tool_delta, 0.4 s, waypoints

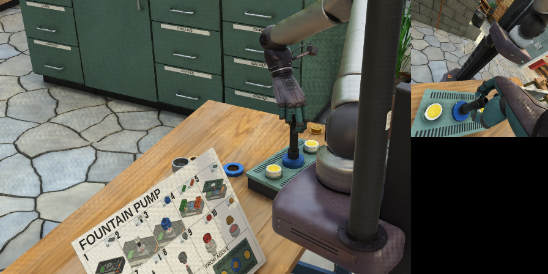R 204 843 1495, 0 100 0, 30 0 -95, 31, tips 15 24 124, 24 69 125, 6 70 125, -10 40 66, -22 39 60. Base. Camera 1017, -2 50 86, 100 4 0

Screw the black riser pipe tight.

R498499499500500461500t500500500i500500500m500500500l500500500
